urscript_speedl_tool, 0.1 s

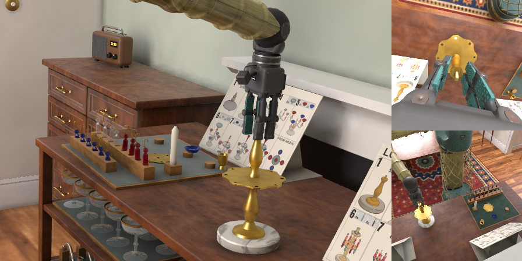R 170 377 1439, -1 100 1, -45 -1 89, 34. Base. Camera 657, 2 26 96, 100 -7 0

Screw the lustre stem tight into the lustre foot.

speedl(in_tool([0.000, 0.000, 0.000, 0.00, 0.00, 0.00]), a=5)
rq_move(177)
set_base([0.000, 0.000, 0.00])
